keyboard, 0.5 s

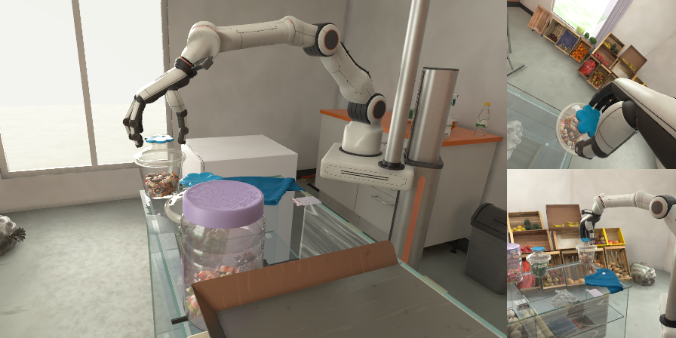R -250 226 895, 1 100 0, -95 1 -32, 91, tips 21 8 177, 30 122 178, 6 120 178, -18 121 173, -39 116 155. Camera 391, 1 32 95, 100 -4 0

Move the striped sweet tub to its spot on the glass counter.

> f4 x15 thumb 0 6 0 index 0 -7 0 middle 0 -8 0 ring 0 -8 0 little 0 -8 0
